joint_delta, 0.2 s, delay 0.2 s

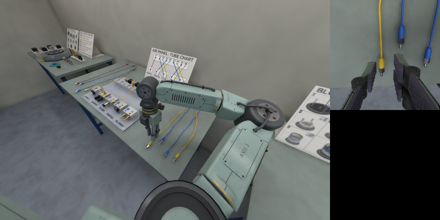R joints 35 98 -77 129 112 -96 -64, 507 177 893, -13 -2 -99, -35 -94 6, 27. Torso joints 620. Base. Camera 234 25 1353, 69 21 -69, 30 -95 0

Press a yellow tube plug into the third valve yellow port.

R493492484507484510509500 B500500500
